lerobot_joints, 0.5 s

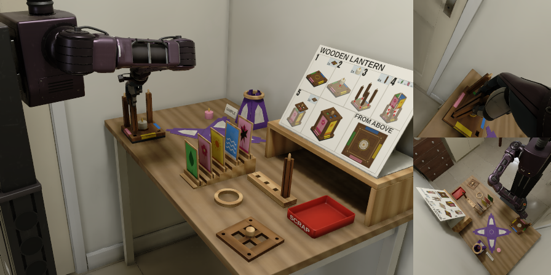R joints 82 3 -108 94 -113 36 -158, 398 196 962, 0 2 -100, 18 98 2, 15, tips 12 25 105, 21 52 106, 6 53 105, -8 34 51, -17 32 46. Torso joints 760. Base. Camera -300 -1135 1512, 56 71 -42, 79 -62 1
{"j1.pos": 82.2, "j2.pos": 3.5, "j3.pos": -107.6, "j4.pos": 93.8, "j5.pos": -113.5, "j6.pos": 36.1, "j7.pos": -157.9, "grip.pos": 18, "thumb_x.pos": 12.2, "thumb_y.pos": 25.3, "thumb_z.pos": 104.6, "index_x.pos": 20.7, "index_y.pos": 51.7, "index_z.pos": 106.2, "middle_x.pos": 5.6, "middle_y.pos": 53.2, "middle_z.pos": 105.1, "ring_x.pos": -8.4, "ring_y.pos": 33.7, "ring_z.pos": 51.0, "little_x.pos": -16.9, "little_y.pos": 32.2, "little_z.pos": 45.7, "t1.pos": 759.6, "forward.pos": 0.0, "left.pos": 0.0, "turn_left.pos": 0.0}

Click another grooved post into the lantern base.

{"j1.pos": 80.9, "j2.pos": 4.2, "j3.pos": -106.5, "j4.pos": 94.7, "j5.pos": -117.8, "j6.pos": 38.1, "j7.pos": -150.8, "grip.pos": 0, "thumb_x.pos": 14.5, "thumb_y.pos": 43.9, "thumb_z.pos": 98.6, "index_x.pos": 18.6, "index_y.pos": 41.2, "index_z.pos": 102.8, "middle_x.pos": 4.9, "middle_y.pos": 46.1, "middle_z.pos": 101.4, "ring_x.pos": -8.6, "ring_y.pos": 33.9, "ring_z.pos": 51.2, "little_x.pos": -16.7, "little_y.pos": 32.8, "little_z.pos": 46.3, "t1.pos": 759.6, "forward.pos": 0.1, "left.pos": 0.1, "turn_left.pos": 0.0}
